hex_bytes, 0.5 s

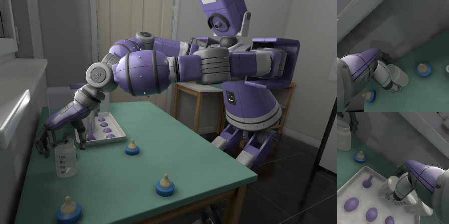R -302 273 752, 1 100 0, -88 0 -48, 44, tips 15 15 124, 25 74 125, 6 75 125, -11 43 56. L -264 283 491, 0 100 1, 88 0 47, 71, tips 15 -4 124, 24 -90 125, 6 -90 126, -10 -40 66. Base. Camera 1142, 2 30 95, 100 -7 0

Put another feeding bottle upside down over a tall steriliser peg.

8047FD835800800800B2A7F37A580D7FD82580080283380D8008008008008008008008008005258007BD80080084280080084F800800800800800800800
